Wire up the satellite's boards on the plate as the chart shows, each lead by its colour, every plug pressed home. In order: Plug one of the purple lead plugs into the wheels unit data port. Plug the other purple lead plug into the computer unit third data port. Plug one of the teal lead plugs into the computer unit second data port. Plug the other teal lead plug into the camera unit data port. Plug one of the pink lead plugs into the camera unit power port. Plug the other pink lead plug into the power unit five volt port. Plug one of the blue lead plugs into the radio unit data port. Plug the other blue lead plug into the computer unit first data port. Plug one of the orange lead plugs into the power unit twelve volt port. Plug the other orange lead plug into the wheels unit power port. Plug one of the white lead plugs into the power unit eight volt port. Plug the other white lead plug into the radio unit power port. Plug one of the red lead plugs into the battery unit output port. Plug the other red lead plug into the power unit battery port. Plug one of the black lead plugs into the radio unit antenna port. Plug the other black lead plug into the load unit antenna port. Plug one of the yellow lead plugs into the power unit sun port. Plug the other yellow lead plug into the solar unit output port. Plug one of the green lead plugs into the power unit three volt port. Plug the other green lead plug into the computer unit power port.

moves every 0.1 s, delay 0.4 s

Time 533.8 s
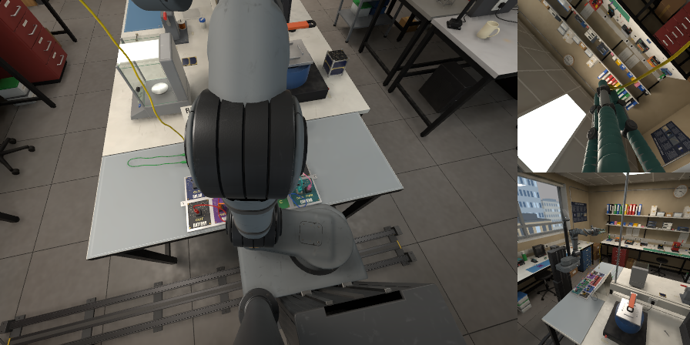C562 R430528344401505515505600499015e502538276

B500501500
B500502500
B500505499
B499507500
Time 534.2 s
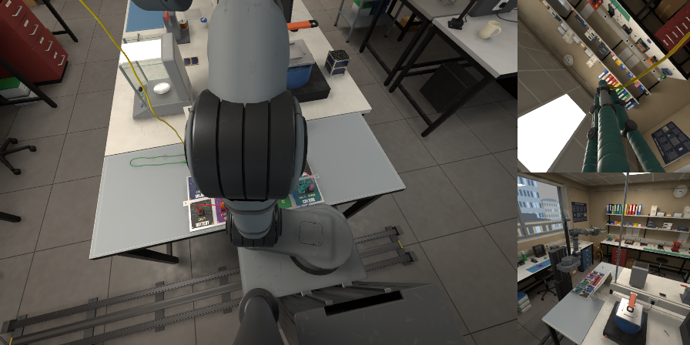C562 R430528343401505515505600499015e502538276

B499508500
B500508500
B500506500
B500503500
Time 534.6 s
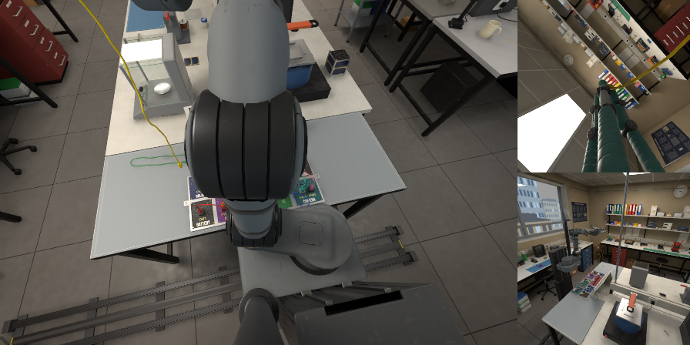C562 R430528343401505515505600499015e502538276

hold
hold
hold
hold
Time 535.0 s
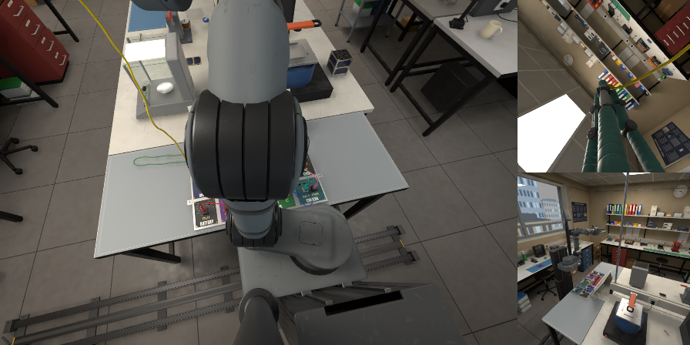C562 R430528343401505515505600499015e503538276

hold
R498500499
R492500497500499500500
R482500495500497500500
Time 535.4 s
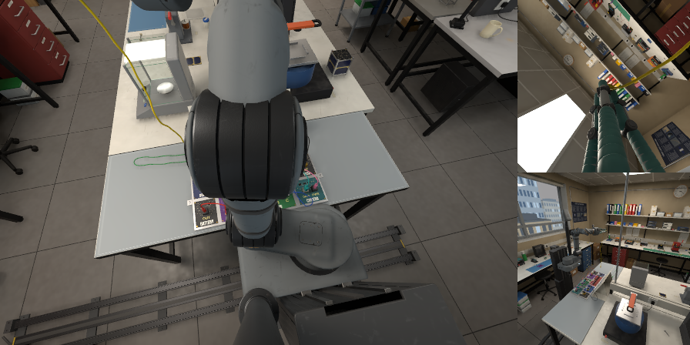C562 R430528344401505515505600499015e502538276

R470501492500496501500
R461501489501495502500
R452500485501494502500
R445501483500493502500
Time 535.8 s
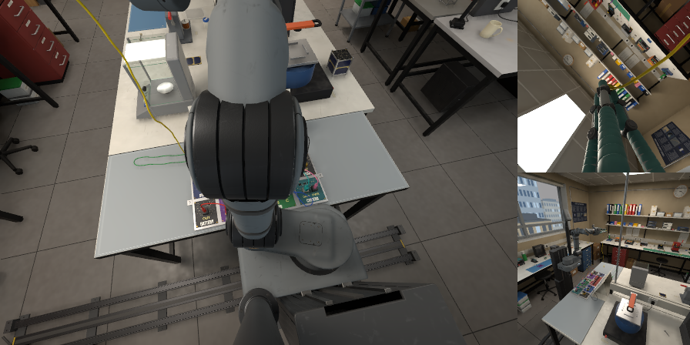C562 R428528343401505514505600499015e502538276

R442506482500493502500
R445513483500494503500
R459529487500496502500
R475545491500497501500
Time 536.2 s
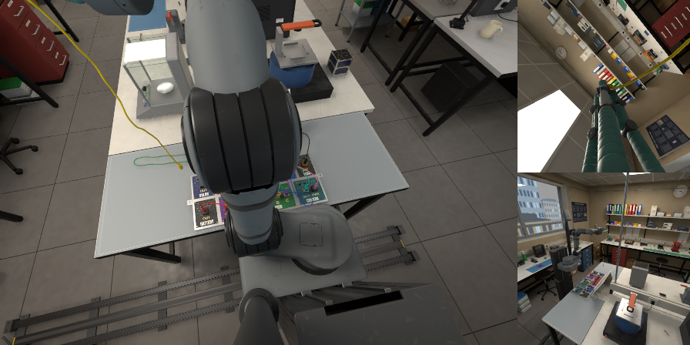C562 R413528338400503506503600500015e501538279

R488555495
R495559498
R498554499
R499545498e491509507
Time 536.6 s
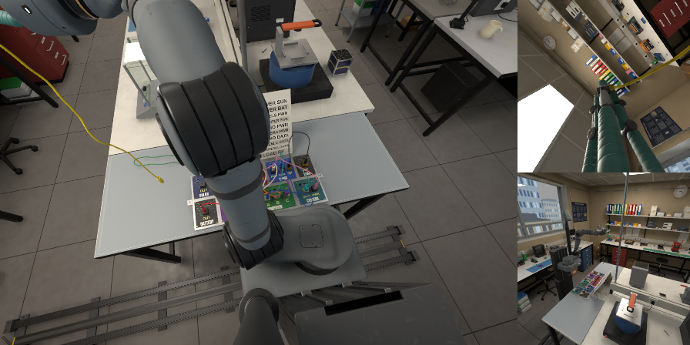C562 R391534331400501496501600500015e494539284

R500534499
R501523499
R501512500
R500504501
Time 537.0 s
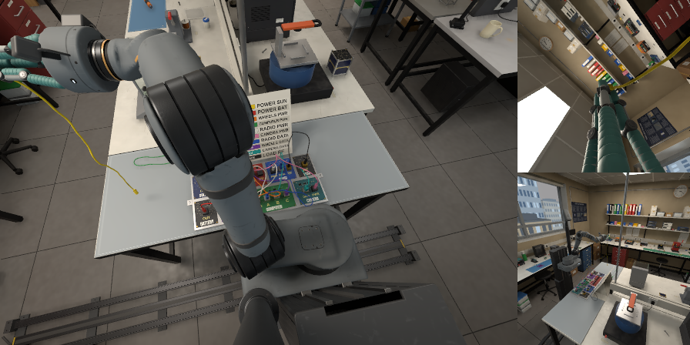C562 R387558330400499496499600500015e490542286

hold
hold
hold
hold
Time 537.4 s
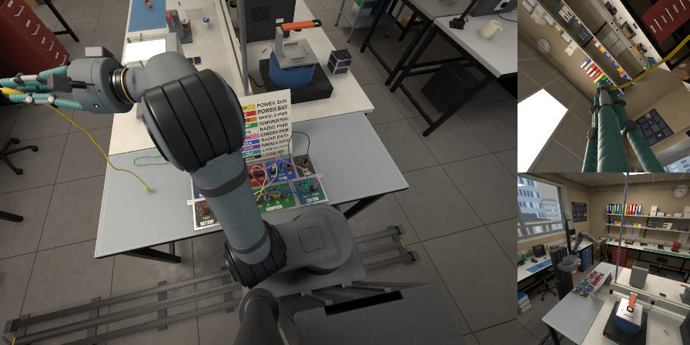C562 R387569330400500495500600500015e488544288

hold
hold
hold
hold
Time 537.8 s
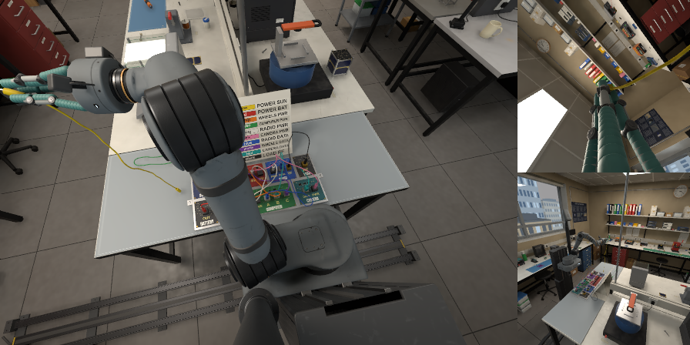C562 R387569330400500495500600500015e488544289

hold
hold
hold
hold
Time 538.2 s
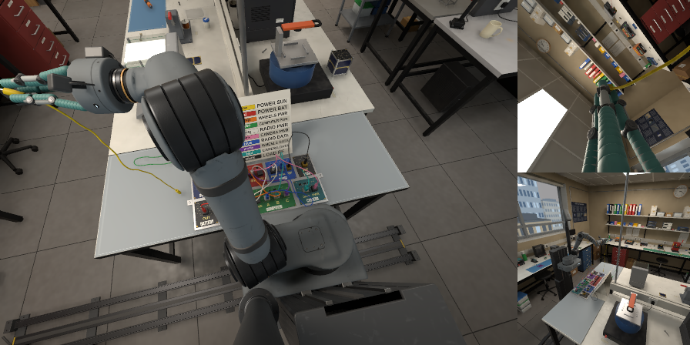C562 R387569330400500495500600500015e488544288

hold
hold
hold
hold
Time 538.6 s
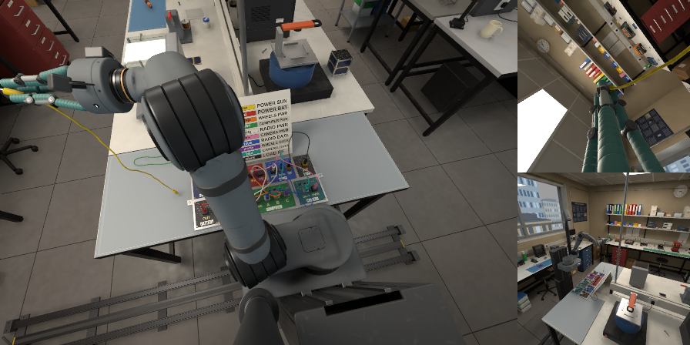C562 R387569330400500495500600500015e488544288

hold
R501507494
R503515487
R504523479500499500500
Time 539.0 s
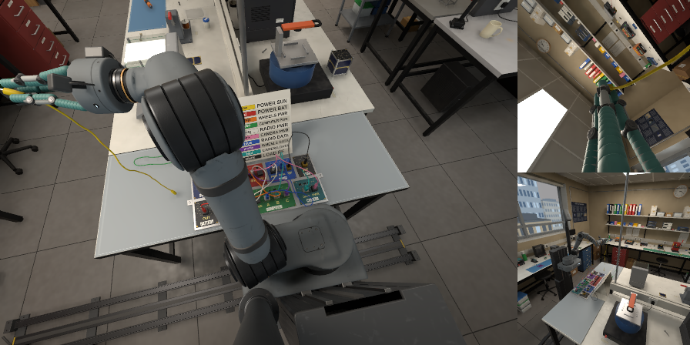C562 R387569330400500495500600500015e488544288

R506531473
R508540468500499499500e497500498
R509546464500498498500e494501504
R511549465500495496500e494505506
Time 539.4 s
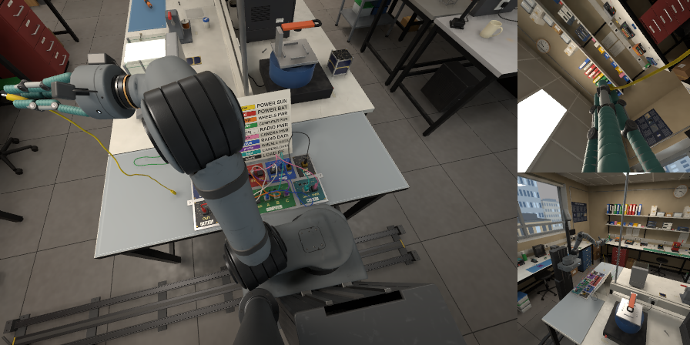C562 R387572328400500495500600500015e488544287

R513547469500492493500e495507510
R516533487501488487500
R519519509503485482500
R523514524505483478500
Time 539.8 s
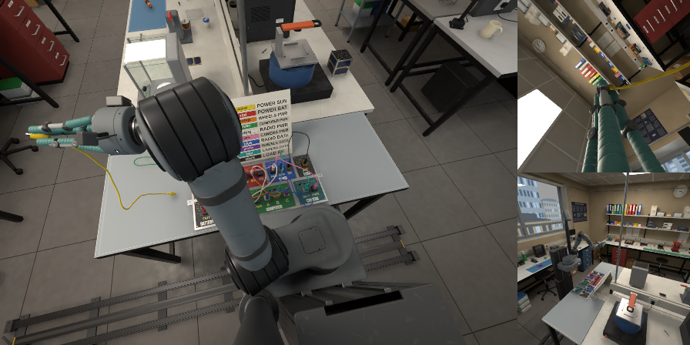C562 R391588315400501495501600500015e486545286

R525515528506484478500
R526517527507486478500
R527518525509488478500
R529520525510489478500
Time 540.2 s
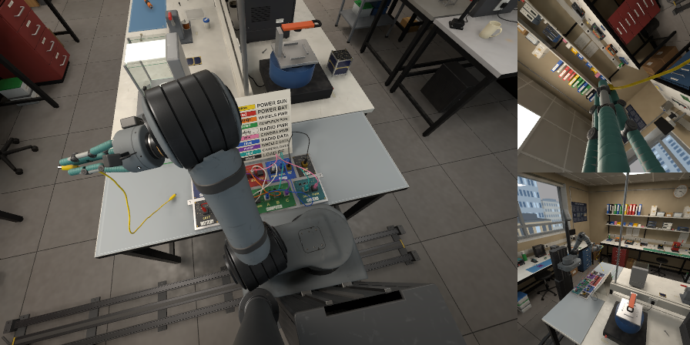C562 R397603309404518480518598504015e487545292

R530521525511490478500
R530523524512492478500
R530525522514495478500
R530527520514497477500
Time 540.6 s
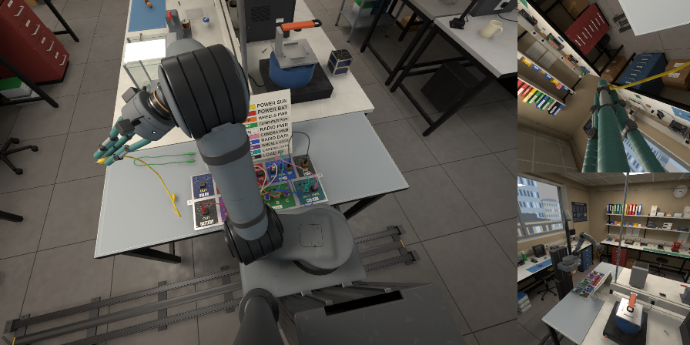C562 R409610319422551464546586521015e489544300

R530527518515498477500
R530529517515500477500
R529529515514503477500
R529530513514505477500
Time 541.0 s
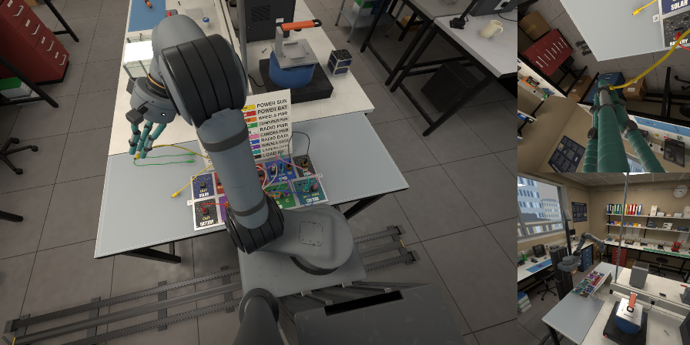C562 R421620330447579468567562541015e487545304

R529530512513506477500
R528531510512507476500
R527531510512508476500
R526532509511510477500
